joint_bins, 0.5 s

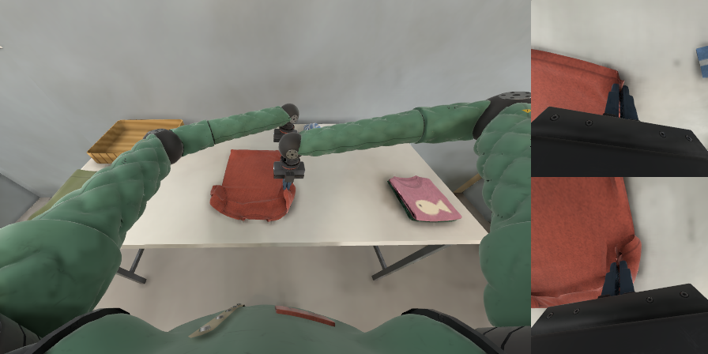R joints 90 40 -109 123 79 -74 85, 599 -87 851, 0 0 -100, 0 -100 0, 4. L joints 73 13 -84 77 71 -90 61, 851 -91 823, 1 5 -100, -4 -100 -5, 4. Torso joints 666. Base. Head 0 48. Camera 145 -3 1423, 66 0 -75, 0 -100 0

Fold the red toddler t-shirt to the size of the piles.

141 116 133 132 143 106 150 14 127 140 136 139 134 133 124 14 128 128 128 128 128 128
